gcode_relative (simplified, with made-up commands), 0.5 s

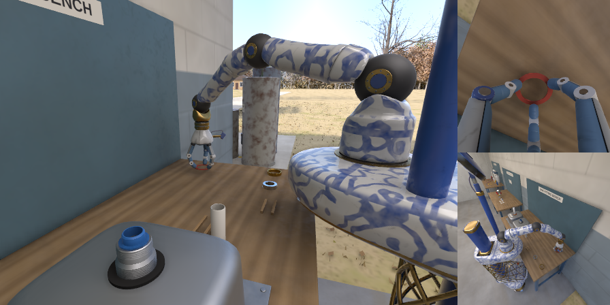R 670 26 34, 1 0 -100, -58 81 0, 51, tips 0 -31 147, 30 17 147, -30 17 147. Base. Camera -91 616 349, 69 -67 -27, -70 -72 0

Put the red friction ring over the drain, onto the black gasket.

G91 G1 X-65.2 Y66.4 Z48.6 A0.2 B0.0 C11.2 S36.0
